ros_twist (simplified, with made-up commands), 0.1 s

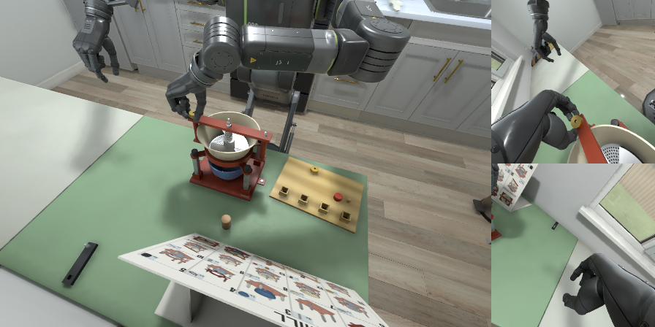R 414 -374 230, 0 0 -100, 100 -1 0, 16, tips 15 25 124, 15 69 125, 7 44 74, -10 40 66, -21 39 60. L 460 -83 202, 0 0 -100, 8 100 0, 17, tips 5 -32 123, 24 -66 125, 6 -64 125, -10 -41 61, -22 -40 56. Base. Camera 866 191 562, -62 -19 -76, -32 95 3

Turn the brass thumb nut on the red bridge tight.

right_twist: {linear: {x: 0.000, y: 0.000, z: 0.000}, angular: {x: 0.00, y: 0.00, z: 0.00}}
right_gripper: {position: 0.016}
right_thumb: {thumb_x: 0.000, thumb_y: 0.000, thumb_z: 0.000}
right_index: {index_x: 0.000, index_y: 0.000, index_z: 0.000}
right_middle: {middle_x: 0.000, middle_y: 0.000, middle_z: 0.000}
right_ring: {ring_x: 0.000, ring_y: 0.000, ring_z: 0.000}
right_little: {little_x: 0.000, little_y: 0.000, little_z: 0.000}
left_twist: {linear: {x: -0.003, y: -0.001, z: 0.047}, angular: {x: 0.00, y: 0.00, z: 0.00}}
left_gripper: {position: 0.026}
left_thumb: {thumb_x: 0.020, thumb_y: 0.033, thumb_z: 0.004}
left_index: {index_x: 0.000, index_y: -0.012, index_z: -0.001}
left_middle: {middle_x: 0.000, middle_y: -0.017, middle_z: 0.000}
left_ring: {ring_x: 0.002, ring_y: -0.001, ring_z: 0.011}
left_little: {little_x: 0.001, little_y: 0.005, little_z: 0.012}
cmd_vel: {linear: {x: 0.000, y: 0.000}, angular: {z: 0.00}}
